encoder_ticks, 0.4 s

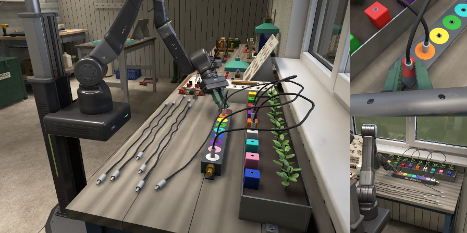R joints -18 45 105 -84 39 135, 619 26 912, 51 -49 -71, -69 -72 0, 21. Torso joints 453. Base. Camera 678 -957 1278, -24 89 -39, 97 25 -1
1846,2557,3239,1094,2488,3584,21,453,0,0,2048

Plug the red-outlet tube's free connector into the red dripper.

1837,2546,3245,1106,2493,3577,26,453,0,0,2048
